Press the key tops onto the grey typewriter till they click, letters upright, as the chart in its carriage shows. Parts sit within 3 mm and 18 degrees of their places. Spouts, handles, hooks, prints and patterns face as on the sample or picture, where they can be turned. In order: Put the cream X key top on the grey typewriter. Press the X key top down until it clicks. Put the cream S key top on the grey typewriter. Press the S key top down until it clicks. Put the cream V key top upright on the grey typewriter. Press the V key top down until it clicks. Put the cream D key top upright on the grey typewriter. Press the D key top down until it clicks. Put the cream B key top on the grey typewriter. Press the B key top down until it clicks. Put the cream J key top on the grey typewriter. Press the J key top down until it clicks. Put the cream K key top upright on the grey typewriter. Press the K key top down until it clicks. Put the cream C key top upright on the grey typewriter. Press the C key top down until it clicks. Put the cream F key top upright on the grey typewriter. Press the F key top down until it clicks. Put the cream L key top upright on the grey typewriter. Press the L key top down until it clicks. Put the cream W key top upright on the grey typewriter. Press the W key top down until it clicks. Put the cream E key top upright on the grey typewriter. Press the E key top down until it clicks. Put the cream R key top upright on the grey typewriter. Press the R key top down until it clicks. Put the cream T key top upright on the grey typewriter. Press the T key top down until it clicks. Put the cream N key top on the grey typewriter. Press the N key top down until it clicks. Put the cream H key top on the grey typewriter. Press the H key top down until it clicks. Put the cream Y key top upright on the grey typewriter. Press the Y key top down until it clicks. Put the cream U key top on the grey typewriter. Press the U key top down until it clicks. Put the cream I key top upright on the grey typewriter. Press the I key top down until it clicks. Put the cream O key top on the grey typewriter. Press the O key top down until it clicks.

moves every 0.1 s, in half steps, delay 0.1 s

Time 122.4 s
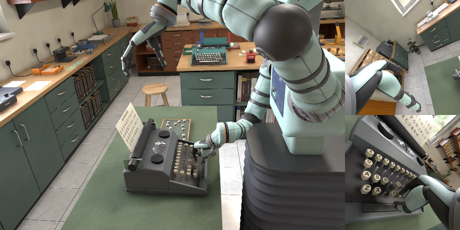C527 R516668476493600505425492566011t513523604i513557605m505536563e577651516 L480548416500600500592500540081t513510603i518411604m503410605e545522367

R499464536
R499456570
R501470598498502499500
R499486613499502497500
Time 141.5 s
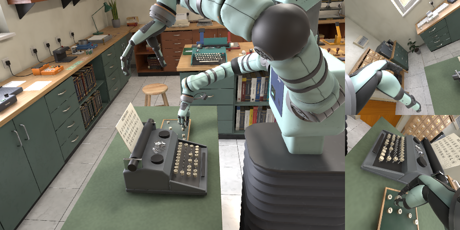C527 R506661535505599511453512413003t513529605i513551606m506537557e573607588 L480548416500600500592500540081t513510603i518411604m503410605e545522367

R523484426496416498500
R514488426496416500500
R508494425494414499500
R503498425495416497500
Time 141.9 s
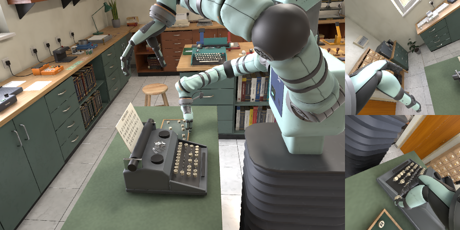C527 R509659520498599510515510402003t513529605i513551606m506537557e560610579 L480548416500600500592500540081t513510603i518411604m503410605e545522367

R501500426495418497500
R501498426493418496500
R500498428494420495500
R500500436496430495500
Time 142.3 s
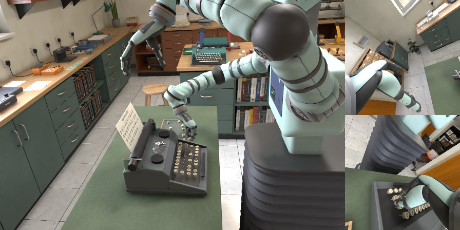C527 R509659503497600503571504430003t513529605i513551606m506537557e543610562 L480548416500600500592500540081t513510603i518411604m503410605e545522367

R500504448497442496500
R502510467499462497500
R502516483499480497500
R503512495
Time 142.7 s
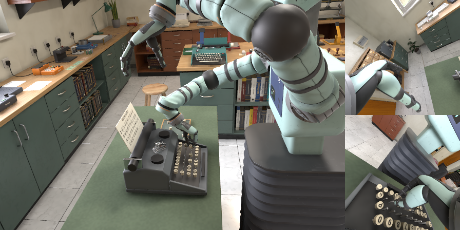C527 R508662493500600500592500462003t513529605i513551606m506537557e536610549 L480548416500600500592500540081t513510603i518411604m503410605e545522367

hold
hold
R502498501
hold
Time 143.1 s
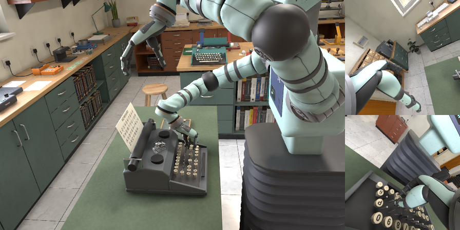C527 R509663493500600500593500463003t513529605i513551606m506537557e536610549 L480548416500600500592500540081t513510603i518411604m503410605e545522367

hold
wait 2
R503498504
hold
hold
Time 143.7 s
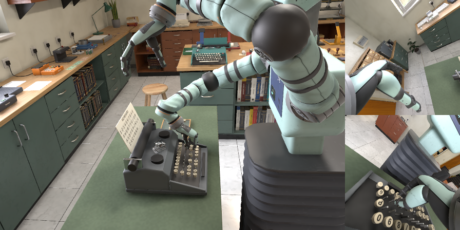C527 R509663493500600500593500463003t513529605i513551606m506537557e536611549 L480548416500600500592500540081t513510603i518411604m503410605e545522367

hold
R503504504500498500500
R502512505500496500500
R501514503
R502510501
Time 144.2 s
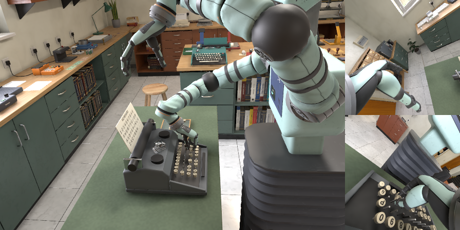C527 R508665494500600500594500465003t513529605i513551606m506537557e537612548 L480548416500600500592500540081t513510603i518411604m503410605e545522367

Rt502508498m500500499
hold
R502498501
hold
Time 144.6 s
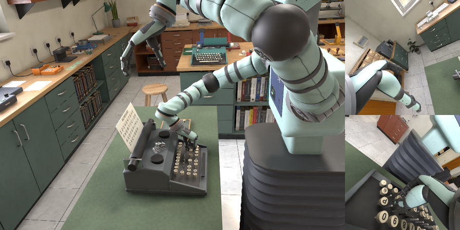C527 R508666493500600500594500465003t513529605i513551606m506537556e537612548 L480548416500600500592500540081t513510603i518411604m503410605e545522367

hold
Rt501506498i501494498
Rt500502499i500498499
Rt500499500i500501500
Rt500499500i500501500
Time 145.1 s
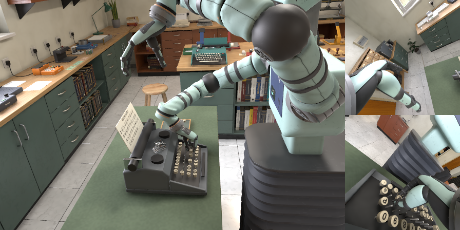C527 R508667493500600500594500465004t513528605i513552606m506537556e537612548 L480548416500600500592500540081t513510603i518411604m503410605e545522367

Rt500498500i500502500
Rt500497500i500502500
Rt500494500i499505500m500500501
Ri500503499m500499503
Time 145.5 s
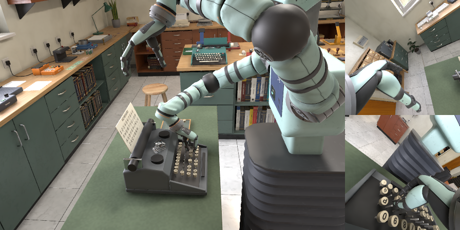C527 R508667494500600500594500465009t513525605i513555606m506537556e537612548 L480548416500600500592500540081t513510603i518411604m503410605e545522367

Rt500497499m500499504
Ri500500499m499500504
R504496502t500500499i500499500m499500504
R504486500m500500502
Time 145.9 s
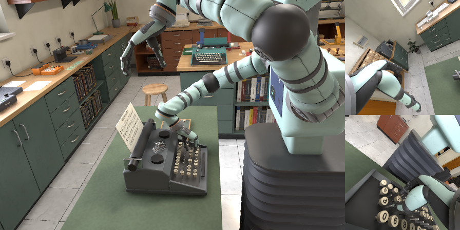C527 R508666494500600500594500465012t513522604i513557605m505536561e537612548 L480548416500600500592500540081t513510603i518411604m503410605e545522367

R505476498501500503500t500501500m500500502
R514480491502500505500
R522490484503500508500
R520496483503500508500
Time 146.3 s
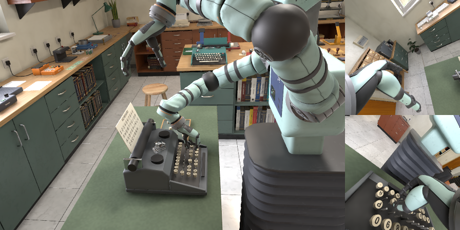C527 R511663492496600501593504465011t513523604i513556605m505536562e537611550 L480548416500600500592500540081t513510603i518411604m503410605e545522367

R515498490502500505500e505512498
R509498496501500503500
hold
hold
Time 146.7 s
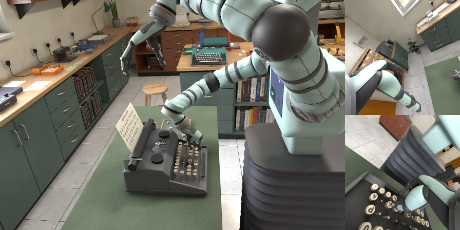C527 R512663490494600502593507465011t513523604i513556605m505536562e538613550 L480548416500600500592500540081t513510603i518411604m503410605e545522367

R494496508502500505500t500501500i500498500
R486496513504502509500t500504499i500496499m500500499
R488496514504502509500t500501500i500499500m500501500
R492496511503502506500t500503499i500497499m500500499
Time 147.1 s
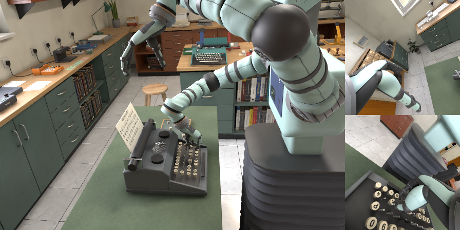C527 R510663492489599505593512464007t513525604i513554605m505537562e538612551 L480548416500600500592500540081t513510603i518411604m503410605e545522367

R495496506t499499500i499501500m500500501
R499496502499500502500t500502500i500498500m500500499
Rt500503499i501497499m500500497
Ri501496499
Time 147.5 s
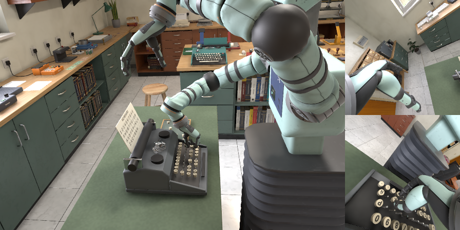C527 R509663493487599505592514464006t513526604i513553605m505537562e538612551 L480548416500600500592500540081t513510603i518411604m503410605e545522367

Rt499498501i499502501m500500502
Ri499504501m500500502
R502498501
R502508501t500499500m500500501
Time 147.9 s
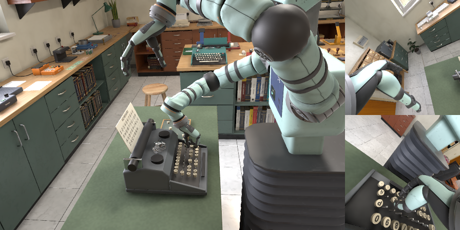C527 R509663493487599505592514464008t512525605i513554605m505537562e538612552 L480548416500600500592500540081t513510603i518411604m503410605e545522367

R502518501
R502518501
R502514501
hold
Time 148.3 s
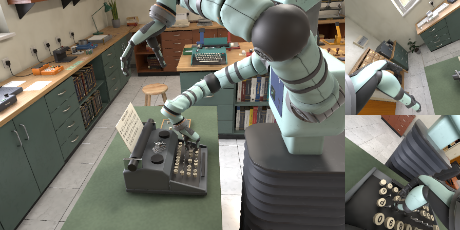C527 R509667493487599505592514464008t513525604i513554605m505537562e539614551 L480548416500600500592500540081t513510603i518411604m503410605e545522367

hold
hold
Rt500505500i500496500
hold
Ri500496500
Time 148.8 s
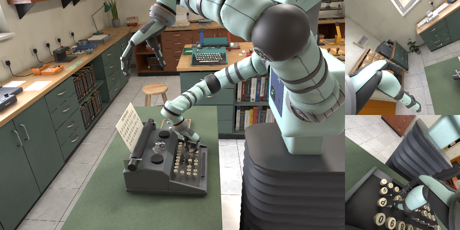C527 R509667493487599505592514464005t513527604i513552605m505537562e539614551 L480548416500600500592500540081t513510603i518411604m503410605e545522367

Rt500501500i500499500
Rt501505498i501495498m500500498
Rm500500497
R503498499500506500500t501506498i501494498
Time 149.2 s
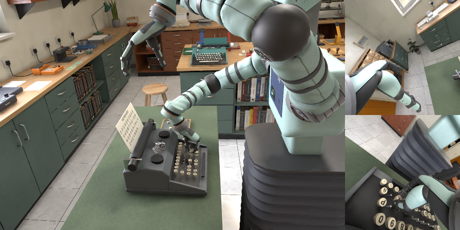C527 R509667493487599505592514464003t513528604i513551605m505537561e539614551 L480548416500600500592500540081t513510603i518411604m503410605e545522367

R503498499500518500500m500500497
R502498501500526500500
R502498501500528500500m500500497
R503498499500522500500
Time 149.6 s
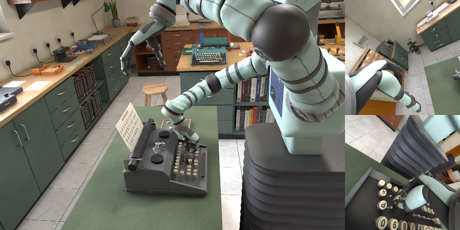C527 R509667493488599507585514449003t513528604i513551605m505537558e540615553 L480548416500600500592500540081t513510603i518411604m503410605e545522367

hold
hold
hold
Rt500503500i500498500
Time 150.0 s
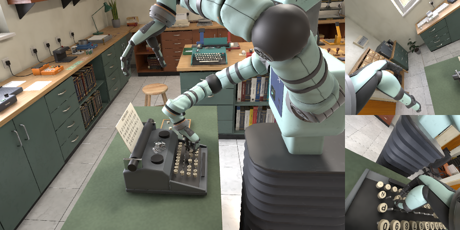C527 R509667493489599508582514445003t513528604i513551605m505537556e541615553 L480548416500600500592500540081t513510603i518411604m503410605e545522367

Rt499500500i500499500
R502490501t500499500i500501500
R502480501i500501500
R506478497498500499500
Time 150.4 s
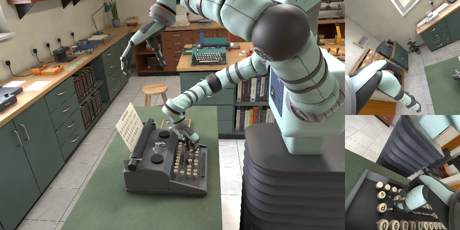C527 R509665493489599508582514445006t513526604i513552605m505537556e540614554 L480548416500600500592500540081t513510603i518411604m503410605e545522367

R514482487497500494500
R516488483496500491500
R512494486495500493500
R507496490
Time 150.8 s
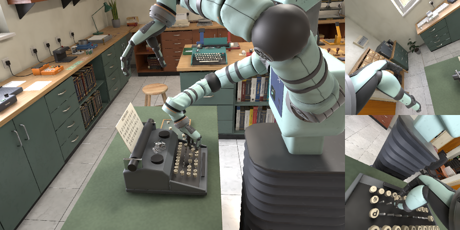C527 R511663490493600505583508445006t513526604i513553605m505537556e540614553 L480548416500600500592500540081t513510603i518411604m503410605e545522367

R505498496498500499500
hold
hold
hold
R502488501
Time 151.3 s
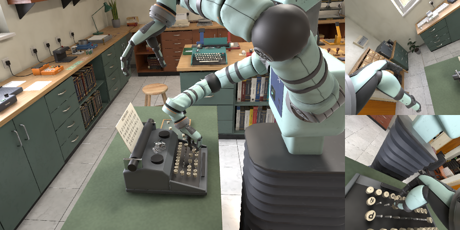C527 R512663489494600504583507445006t513526604i513553605m505537556e540614553 L480548416500600500592500540081t513510603i518411604m503410605e545522367

R502482501
R502486501
R502490501
hold
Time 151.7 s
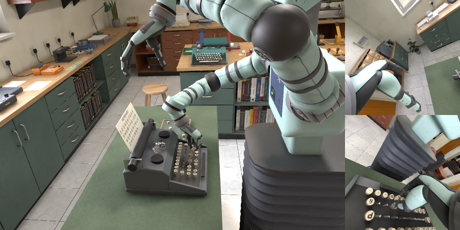C527 R511661489494600504583507445006t513526604i513553605m505537556e539613553 L480548416500600500592500540081t513510603i518411604m503410605e545522367

hold
hold
Rt500505500i500496500m500500506
hold
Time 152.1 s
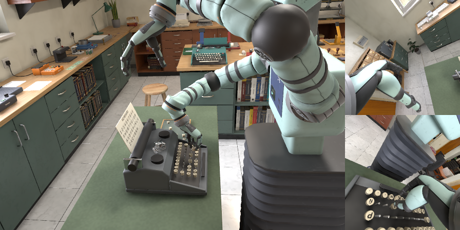C527 R511661489494600504583507445005t513527604i513552605m506536558e539612553 L480548416500600500592500540081t513510603i518411604m503410605e545522367

Rt500501500i500499500
Rt501504498i501495498m500500501
Ri501494498m500500497
Rt501506498i501493498
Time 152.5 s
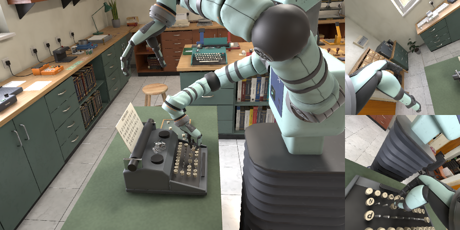C527 R511661489494600504583507445003t513528604i513551605m506537562e539612553 L480548416500600500592500540081t513510603i518411604m503410605e545522367

Rt500506499i501494499
Rm500500497
hold
R498496508497498496500
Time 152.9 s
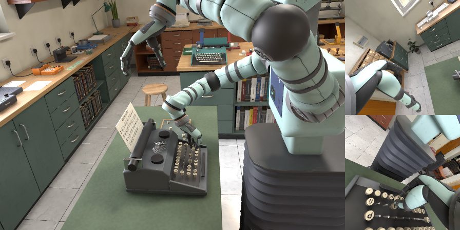C527 R511661489494600504583507445003t513528605i513551606m506537557e539612553 L480548416500600500592500540081t513510603i518411604m503410605e545522367

R487494520494494490500
R483500523494494490500
R490512515496496495500
R496514507
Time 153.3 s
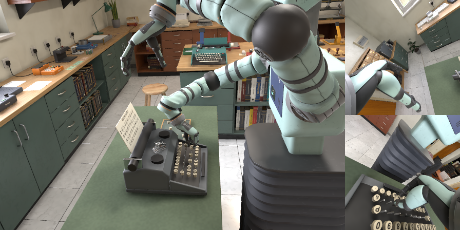C527 R509662493500600500585500448003t513528605i513551606m506537557e539612553 L480548416500600500592500540081t513510603i518411604m503410605e545522367

R501506503
hold
hold
hold
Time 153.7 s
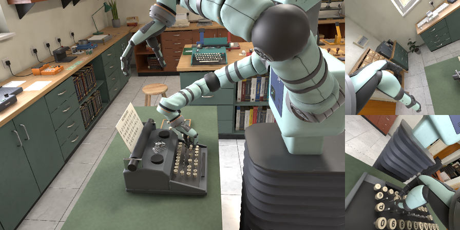C527 R509663493500600500585500448003t513528605i513551606m506537557e539613552 L480548416500600500592500540081t513510603i518411604m503410605e545522367

hold
R502506501
R503512499500502500500
R503512499
R502510501
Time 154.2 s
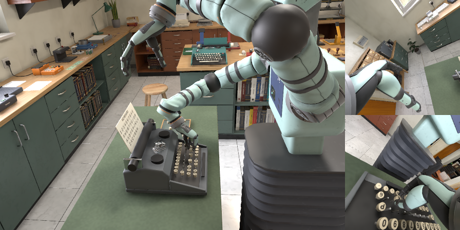C527 R509665493500600500585500447003t513528605i513551606m506537557e539614552 L480548416500600500592500540081t513510603i518411604m503410605e545522367

hold
hold
hold
Rt500503499i500497499m500500499
Rt500499500i500499500m500499500
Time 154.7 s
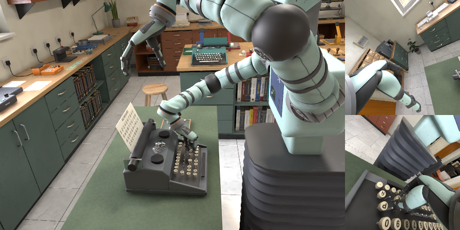C527 R509666493500600500585500447003t513528605i513551606m506537557e540615552 L480548416500600500592500540081t513510603i518411604m503410605e545522367

Ri500501500m500500501
Rt500499500i500502500m500500501
Rt500498500i500503500
Rt500497500i500503500
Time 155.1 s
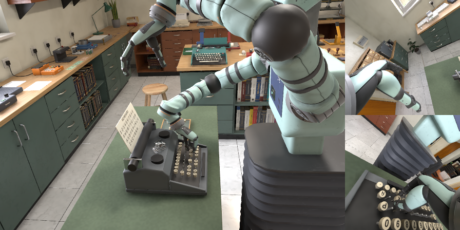C527 R509666493500600500585500447006t512526605i513552606m506537557e540615552 L480548416500600500592500540081t513510603i518411604m503410605e545522367

Rt500496500i499504500m500500502
hold
Ri500501500m500499503
Rm500500502
